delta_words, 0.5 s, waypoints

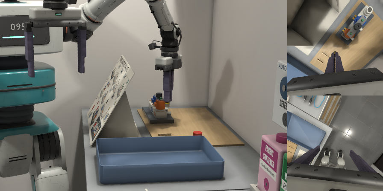R -229 234 1223, 0 100 0, -87 0 -49, 128. L 103 432 1731, 0 100 0, 55 0 84, 4. Base. Camera 566, 0 24 97, 100 -2 0

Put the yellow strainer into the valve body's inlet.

R right 0 tipaway 0 L left 27 up 41 away 147 cw 36 close 4 B500500500
